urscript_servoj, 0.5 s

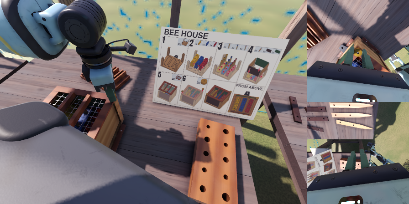R joints 161 64 -108 106 -67 105 101, 440 -366 302, 0 0 -100, -86 -51 0, 14. L joints 131 69 -93 133 99 -93 -161, 376 288 162, 1 -1 -100, -71 -70 0, 24. Torso joints 385. Base. Head 29 52. Camera 189 36 481, 55 30 -78, 48 -88 0
servoj([2.8014, 1.1218, -1.8883, 1.8424, -1.1752, 1.8241, 1.7611]) # right
rq_move(222) # right
servoj([2.2942, 1.2027, -1.6251, 2.3147, 1.7286, -1.6197, -2.8187]) # left
rq_move(200) # left
set_torso([0.385])
set_base([0.000, 0.000, 0.0000])
set_head([0.5002, 0.8989])

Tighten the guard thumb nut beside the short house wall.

servoj([2.2920, 1.2022, -1.6228, 2.3146, 1.7281, -1.6207, -2.7921]) # left
rq_move(214) # left
set_base([0.000, 0.000, 0.0003])
